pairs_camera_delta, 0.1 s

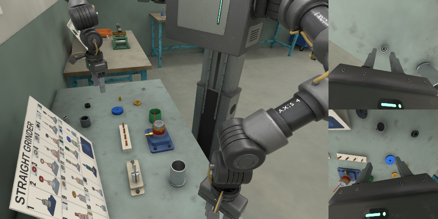R -288 -102 910, -2 83 55, -60 -45 66, 65. L 144 301 572, -2 83 55, -73 -39 56, 38. Base. Camera 607, 2 -83 -55

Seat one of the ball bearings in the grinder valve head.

R: position x=+0 y=+0 z=+0 | L: position x=-1 y=+9 z=+6
